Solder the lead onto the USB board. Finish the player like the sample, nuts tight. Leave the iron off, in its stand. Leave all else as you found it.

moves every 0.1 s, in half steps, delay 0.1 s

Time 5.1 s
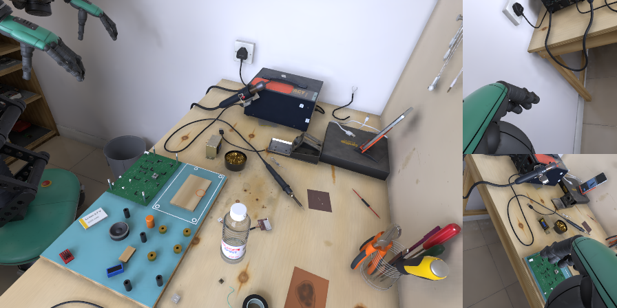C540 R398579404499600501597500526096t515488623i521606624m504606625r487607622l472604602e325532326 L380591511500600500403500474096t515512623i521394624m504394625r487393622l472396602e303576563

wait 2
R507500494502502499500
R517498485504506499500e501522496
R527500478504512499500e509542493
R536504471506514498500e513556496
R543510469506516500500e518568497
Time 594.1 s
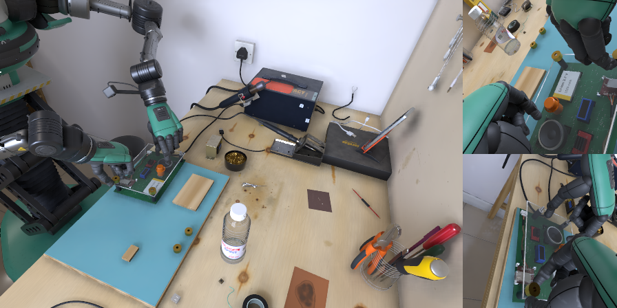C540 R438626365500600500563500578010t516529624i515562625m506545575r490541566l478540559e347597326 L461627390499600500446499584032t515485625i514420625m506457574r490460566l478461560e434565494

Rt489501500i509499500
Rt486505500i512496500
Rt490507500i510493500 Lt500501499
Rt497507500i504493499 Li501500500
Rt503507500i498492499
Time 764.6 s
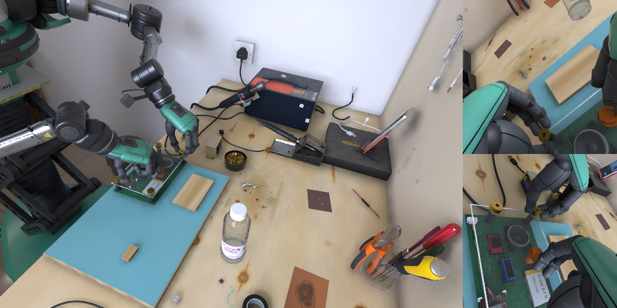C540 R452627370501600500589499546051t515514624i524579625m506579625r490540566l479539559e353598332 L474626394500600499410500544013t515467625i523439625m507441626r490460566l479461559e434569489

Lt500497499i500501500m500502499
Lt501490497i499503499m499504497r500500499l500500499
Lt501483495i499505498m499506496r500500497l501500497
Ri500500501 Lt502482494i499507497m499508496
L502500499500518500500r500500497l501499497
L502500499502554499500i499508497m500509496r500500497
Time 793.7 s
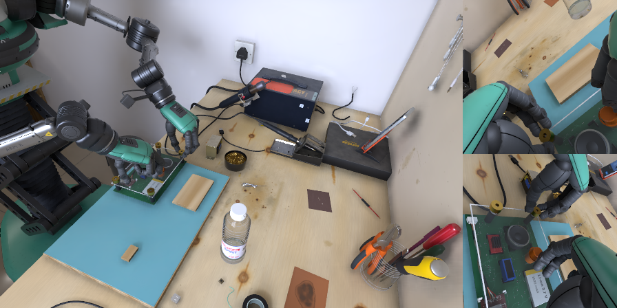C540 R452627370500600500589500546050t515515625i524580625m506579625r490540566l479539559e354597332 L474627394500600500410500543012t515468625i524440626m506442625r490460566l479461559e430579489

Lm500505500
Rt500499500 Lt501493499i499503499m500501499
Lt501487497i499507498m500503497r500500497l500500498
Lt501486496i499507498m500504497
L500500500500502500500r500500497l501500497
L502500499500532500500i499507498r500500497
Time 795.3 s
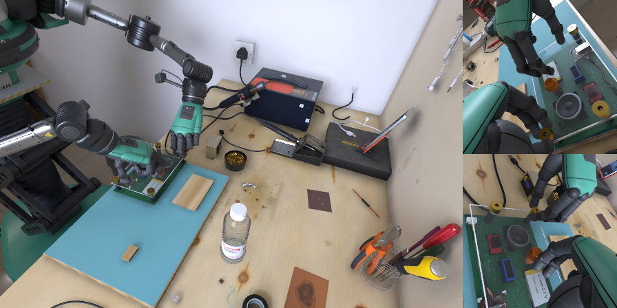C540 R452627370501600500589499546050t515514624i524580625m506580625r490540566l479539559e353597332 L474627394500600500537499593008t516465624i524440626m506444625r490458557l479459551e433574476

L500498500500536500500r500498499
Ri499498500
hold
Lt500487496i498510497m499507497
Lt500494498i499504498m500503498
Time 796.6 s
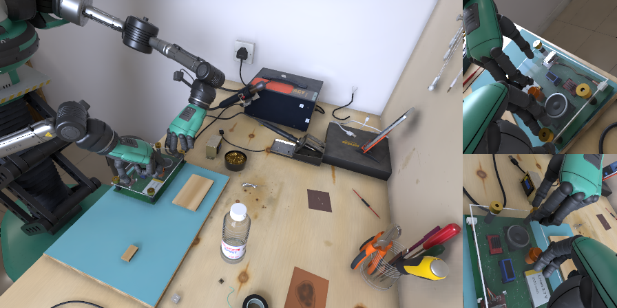C540 R452627370501600500589499546051t515514624i524579625m506580625r490540566l479539559e353597332 L474627394501600500559500581019t515471624i525436626m506437626r490457557l478459552e434573471

Lr500503504
Rt501501500 L502500499501472502500m500501500r500502504l501500502
L502500499501434502500e498510575
Ri500498501 L502502501501408502500l500500502
Rt501501501 L501500502500402500500r500500502l500500502
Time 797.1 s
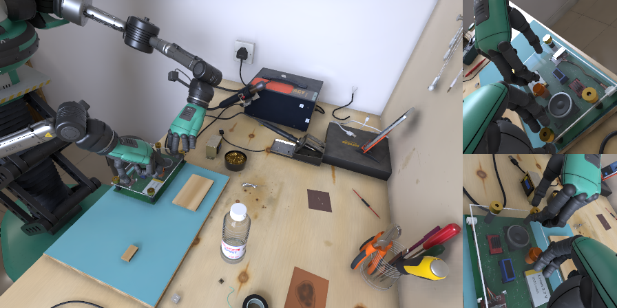C540 R452627370501600500589499546050t515514624i524579625m506580625r490540566l479539559e353598332 L474627394500600501541499591020t515471624i524436625m506435625r490461564l479460557e433574478

L500500500498402501500r500499501
L498500499498404501500r500499501
L498502499499404502500r500499501
R498518499 L499502498501406502500l500501501
Ri499499499 L501502498501404502500
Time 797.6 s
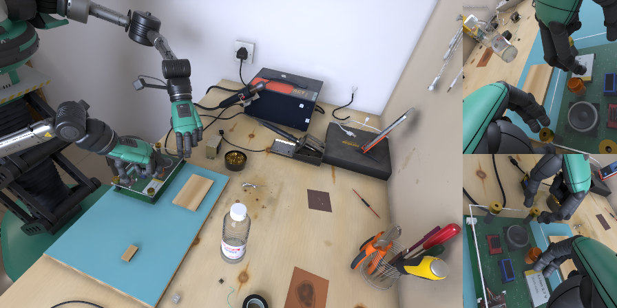C540 R452627370501600500589499546050t515515625i524579626m506580625r490540566l479539559e353598332 L474627395500600501459499591020t515471624i524436625m506436625r490460566l478460559e431575494

L501502498501402502500
R497516497 L502502499500420500500
Rt501500500 L502502499500456500500
Ll501500500
Ri501500500
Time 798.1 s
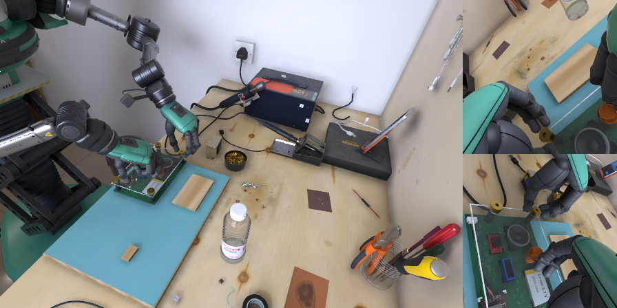C540 R452627370500600500589500546049t515515625i523579625m506580625r490540566l479539559e354597332 L474627394500600499410500544020t515471624i524436625m506436625r490460566l478461560e430579489

L502500499502500499500t500495500i500503500m500504500
hold
Rt500499499 Li500504500m500504500
Lt500501500i500504500m500504500
Rt499498500 Lm500504501
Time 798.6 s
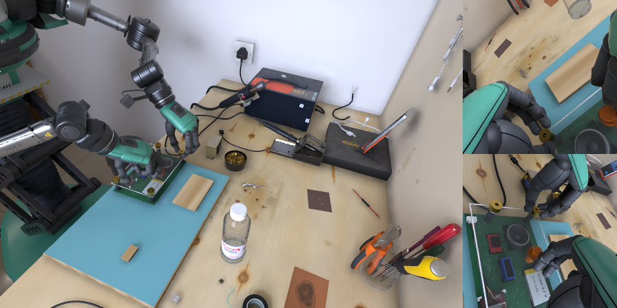C540 R452627370500600500589500546049t516515624i524579625m506580625r490540566l479539559e353598332 L474627394500600500410500544013t515468625i524439625m506440625r490460566l479461560e431579489

Li500499500m500504500
R498516501i500500501m500500501 Lm500505500
Lm500506500
Lt500494499i500503500m500502499r500500499
Rt499499500 Lt500491498i499505499m500503497r500500497l500500498
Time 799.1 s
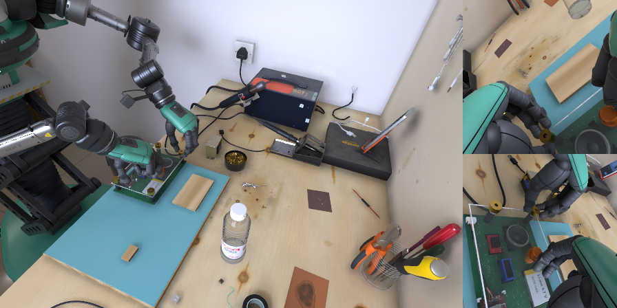C540 R452627370501600500589499546049t516514624i524578625m506579625r490540566l479539559e353598332 L474627394500600500410500544013t515469625i524439625m506444626r490460566l479461560e431579489

Rt498499500i500502500m501501500 L500502500500520500500t500490497i499505499m499504497l501500497e502488514
L500502500500558500500t501492498r500500497
L500502500500588500500t501491497i499505498r500500497l501500497
L502502499500598500500t500490497i499506498m500505498r500500497
Ri501502500 L502500499498598501500t499489496i499507497m500506497r500500497l500500498
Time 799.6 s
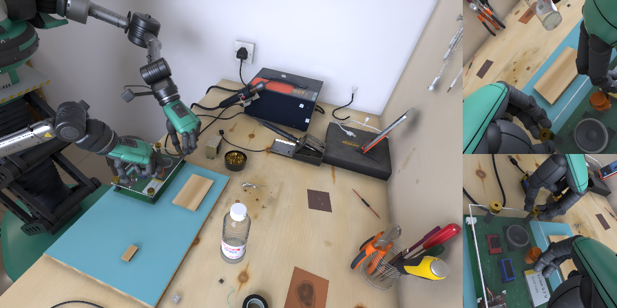C540 R452627370501600500589499545049t515514624i523578625m507579625r490540566l479539559e353598332 L474627395500600501436499577008t517466624i524440625m506445625r490460562l480461556e431575494

L502498499498598501500t499488496i499509497r500500497l500500498
Rt498499501i501503501 L502500499498598499500t499486496m500507497l500500498
L501500498498598499500r500499497l500499498
L501500498500600500500
Rt498499500m499500500 L501500498500600500500t498487495i498510497l500499499
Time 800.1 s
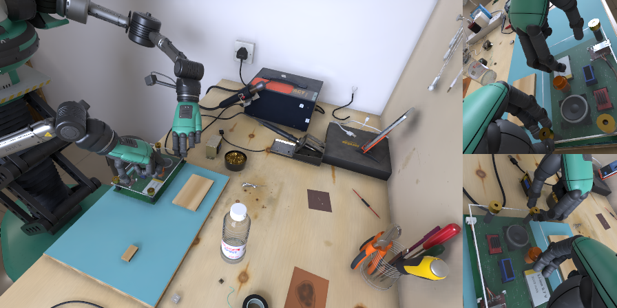C540 R452627370501600500589499545049t515515625i524578626m507580625r490540566l479539559e353597332 L474627395500600500515500599008t517465624i524440625m506444625r491459558l479460553e433574483

Ri501503500 L499500498498584501500r499499499l500499499
R498516499 L500500500498546501500
Ri501504500 L500500500500516500500t499489496i498507497m500506497r499499499l500499499
Lt499491497i498505498m500504498r500498499l500499499
Lt499490497m500505498
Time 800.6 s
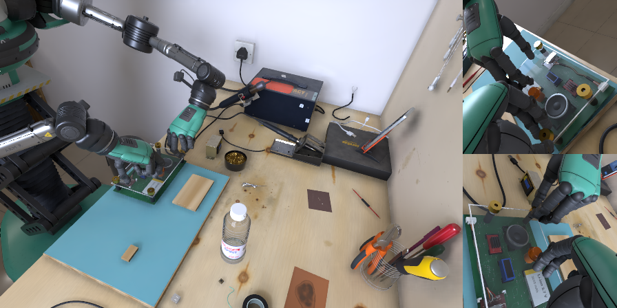C540 R452627370501600500589499545049t515515625i524579625m506579625r490540566l479539559e353597332 L474627394500600500559501581008t515466624i524441625m506445625r490458556l478459551e434573471

Ri500503500 Lt500494499i500503499m500503499r500499500
Rt498498500m501500500 Lt500499500i501501500m500501500r500501500l500501501
Lt500501500i501500500m500499500
Lt500501500i500499500m500499500r500501500
Lt500502500i499498500m500498500
Lt500503500i499497500m500497500
Li500497499m500496499
Lt500501500i500498500
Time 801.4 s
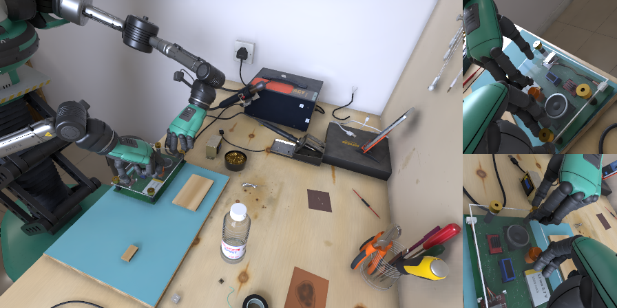C540 R452627370500600500589500546050t515515624i524580625m507579625r490540566l479539559e353597332 L474627394500600500559500581017t516470624i524437625m506440626r490458556l478459551e434573471

Ri500502500
Rt498497500 L502500499m500496500r500500503l501501502
Rm499500500 L502500499500482500500r500501504l501501505
L502500499502446499500r500503505e500506566
L502502501502414499500r500501506
L501500502501402502500l500500502
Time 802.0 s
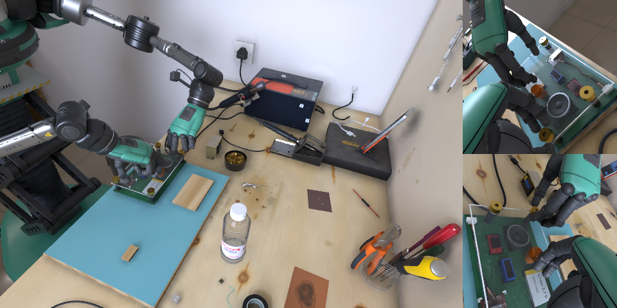C540 R452627370500600500589500546050t515514624i524580625m506579625r490540566l479539559e354598332 L474627394501600501538499592020t516470624i524436625m506435625r490460561l478460556e434574482

Ri500502501 L500500500499402502500r500499503l500500502
L499500498498404501500r500500502e486502556
L499502498498404501500l500500502
Rt499498500 L499500498499402502500
L499502498501400502500l501500501
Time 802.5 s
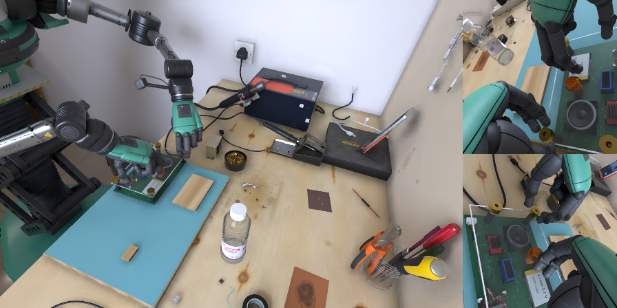C540 R452627370501600500589499546050t514514624i523579626m506579625r490540566l479539559e353597332 L474627395500600500456500590020t516470624i524436625m506435625r490460566l478461559e431574494

L501502498501400502500
L503500497500414500500
L504502499500448500500
Rt500499500
Ri500502500
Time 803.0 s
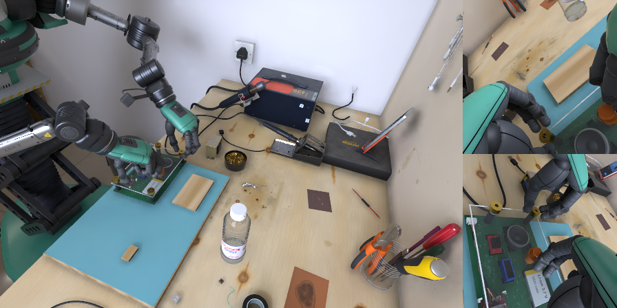C540 R452627370501600501589499546050t514514624i524579626m506579625r490540566l479539559e353597332 L474627394500600499410500544020t516470624i524436625m506435625r490460566l479460559e431578489

Lt499496500i500505500m500504500
Lt499495500
Li500505500m500505500
Rt501499501 L502500499t500501500i500506500m500505500
Li500501500
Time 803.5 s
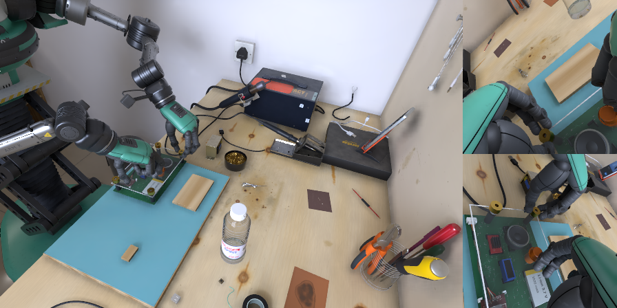C540 R452627370501600500589499546050t514514624i524580625m506579625r490540566l479539559e353597332 L474627394499600499410500544013t515468625i524440626m506440625r490460566l479460559e431578489

Ri501502500 Lm500505500
Rt501499500 Lm500505500
Ri500501500 Lm500505500
R498516499 Lt501494499i499504499m500501499
Rm501500500 Lt501489497i499506498m500503497r500500497l500500498
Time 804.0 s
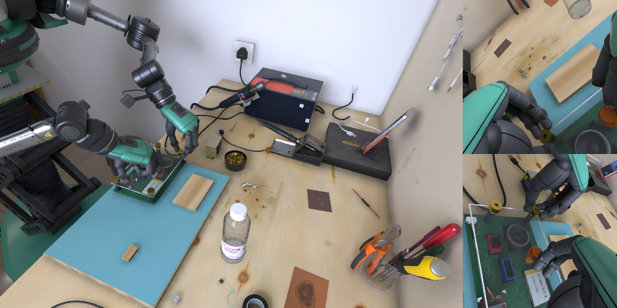C540 R452627370500600500589500546050t515514624i524580625m506579625r490540566l479539559e353597332 L474627394499600500410500544011t515469625i524441626m506445626r490460566l479460559e431578489

L500502500500514500500t501487497i499507498m499504497
L500502500500550500500t501488496m499505497r500500497l501500497
L500500500500582500500i498507498r500500497
L502500499500598500500t501488496i498508497m500506497r500500497l501500498
L502498499499600498500t500487496i498510496r500500497l500500498
